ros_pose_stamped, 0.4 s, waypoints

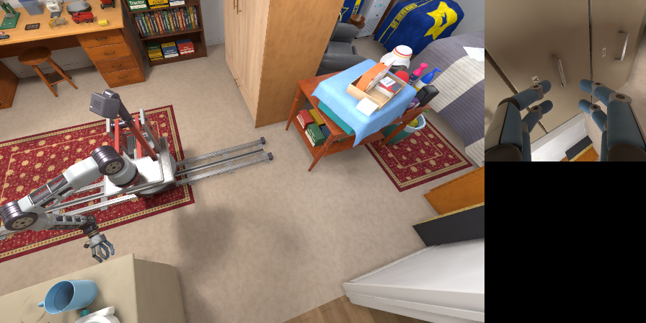R 697 -253 478, 88 26 -39, -44 18 -88, 42, tips 18 -29 147, 18 29 147, -18 29 147, -18 -29 147. Base. Camera 1063 492 1905, -46 18 -87, 32 95 2
pose: {position: {x: 0.6969, y: -0.2529, z: 0.4779}, orientation: {x: -0.584, y: 0.595, z: -0.262, w: 0.486}}
gripper: {position: 0.0422}
thumb: {thumb_x: 0.0184, thumb_y: -0.0289, thumb_z: 0.1467}
index: {index_x: 0.0184, index_y: 0.0294, index_z: 0.1467}
middle: {middle_x: -0.0184, middle_y: 0.0294, middle_z: 0.1467}
ring: {ring_x: -0.0184, ring_y: -0.0294, ring_z: 0.1468}
base: {forward: 0.0000, left: 0.0000, turn_left: 0.000}

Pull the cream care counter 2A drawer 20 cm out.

pose: {position: {x: 0.7373, y: -0.2329, z: 0.4526}, orientation: {x: -0.564, y: 0.558, z: -0.431, w: 0.431}}
gripper: {position: 0.0414}
thumb: {thumb_x: 0.0184, thumb_y: -0.0287, thumb_z: 0.1471}
index: {index_x: 0.0184, index_y: 0.0287, index_z: 0.1471}
middle: {middle_x: -0.0184, middle_y: 0.0287, middle_z: 0.1471}
ring: {ring_x: -0.0184, ring_y: -0.0288, ring_z: 0.1471}
